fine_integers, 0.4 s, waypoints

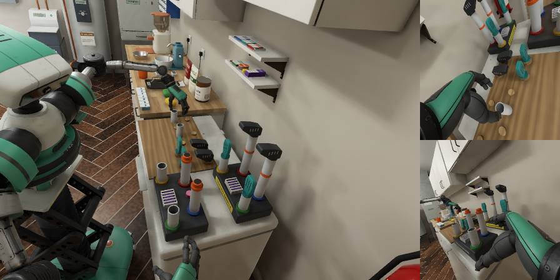R 516 -286 178, -35 82 -45, 71 55 45, 96, tips 15 -12 123, 21 106 124, 4 106 125, -13 107 122, -28 104 102. L 432 490 200, 0 -1 -100, -90 43 0, 63, tips 15 -7 125, 23 -85 126, 6 -86 125, -10 -40 66, -22 -39 60. Base. Camera 551 -626 857, 6 80 -60, 99 2 12
51570,-28563,17753,-6979,-20897,-10197,9600,1496,-1208,12305,2110,10566,12424,397,10633,12532,-1253,10669,12162,-2812,10437,10222,43178,48975,19992,16723,-26547,79,6335,1477,-731,12466,2344,-8550,12581,637,-8583,12533,-1026,-3998,6605,-2161,-3886,5972,0,0,0

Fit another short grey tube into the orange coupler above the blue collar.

51583,-28558,17798,-6975,-20900,-10196,9600,1492,-1201,12307,2112,10562,12425,393,10631,12533,-1256,10666,12164,-2813,10435,10223,40166,62834,14934,17893,-25846,-12,6363,1489,-779,12465,2341,-8569,12581,633,-8601,12536,-1031,-3996,6596,-2112,-3935,5938,8,-2,-1
